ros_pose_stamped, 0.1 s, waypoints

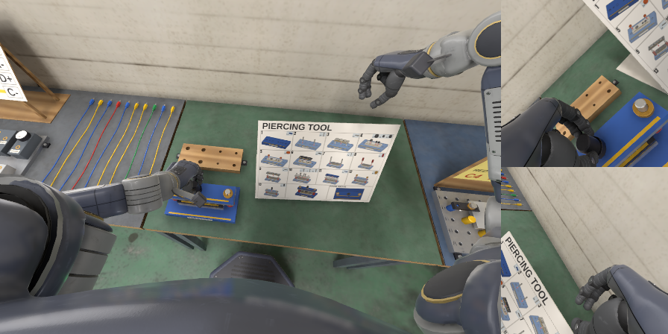R 513 -218 394, 0 0 -100, 87 50 0, 17, tips 15 31 125, 23 63 125, 6 63 125, -10 40 66, -21 39 60. L 328 215 157, -1 1 -100, -99 12 1, 17, tips 16 -30 124, 24 -63 125, 6 -62 124, -9 -40 62, -21 -40 56. Base. Head 8 62. Camera 96 10 764, 46 7 -88, 14 -99 0
right_pose: {position: {x: 0.5129, y: -0.2184, z: 0.3945}, orientation: {x: -0.501, y: -0.866, z: 0.000, w: 0.002}}
right_gripper: {position: 0.0170}
right_thumb: {thumb_x: 0.0151, thumb_y: 0.0310, thumb_z: 0.1246}
right_index: {index_x: 0.0235, index_y: 0.0629, index_z: 0.1255}
right_middle: {middle_x: 0.0064, middle_y: 0.0631, middle_z: 0.1249}
right_ring: {ring_x: -0.0098, ring_y: 0.0404, ring_z: 0.0659}
right_little: {little_x: -0.0212, little_y: 0.0389, little_z: 0.0596}
left_pose: {position: {x: 0.3277, y: 0.2152, z: 0.1566}, orientation: {x: -0.663, y: 0.749, z: 0.006, w: 0.000}}
left_gripper: {position: 0.0175}
left_thumb: {thumb_x: 0.0159, thumb_y: -0.0300, thumb_z: 0.1240}
left_index: {index_x: 0.0242, index_y: -0.0626, index_z: 0.1253}
left_middle: {middle_x: 0.0059, middle_y: -0.0622, middle_z: 0.1244}
left_ring: {ring_x: -0.0095, ring_y: -0.0404, ring_z: 0.0620}
left_little: {little_x: -0.0208, little_y: -0.0401, little_z: 0.0559}
base: {forward: 0.0000, left: 0.0000, turn_left: 0.000}
head: {pan: 0.139, tilt: 1.081}

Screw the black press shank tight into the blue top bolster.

right_pose: {position: {x: 0.5132, y: -0.2186, z: 0.3944}, orientation: {x: -0.500, y: -0.866, z: 0.001, w: 0.001}}
right_gripper: {position: 0.0164}
right_thumb: {thumb_x: 0.0152, thumb_y: 0.0311, thumb_z: 0.1248}
right_index: {index_x: 0.0236, index_y: 0.0623, index_z: 0.1256}
right_middle: {middle_x: 0.0064, middle_y: 0.0628, middle_z: 0.1255}
right_ring: {ring_x: -0.0102, ring_y: 0.0404, ring_z: 0.0658}
right_little: {little_x: -0.0210, little_y: 0.0388, little_z: 0.0600}
left_pose: {position: {x: 0.3281, y: 0.2151, z: 0.1575}, orientation: {x: -0.612, y: 0.791, z: 0.002, w: -0.002}}
left_gripper: {position: 0.0035}
left_thumb: {thumb_x: 0.0158, thumb_y: -0.0427, thumb_z: 0.1204}
left_index: {index_x: 0.0227, index_y: -0.0552, index_z: 0.1233}
left_middle: {middle_x: 0.0059, middle_y: -0.0570, middle_z: 0.1233}
left_ring: {ring_x: -0.0095, ring_y: -0.0403, ring_z: 0.0593}
left_little: {little_x: -0.0209, little_y: -0.0396, little_z: 0.0544}
base: {forward: -0.0004, left: 0.0000, turn_left: 0.000}
head: {pan: 0.137, tilt: 1.071}
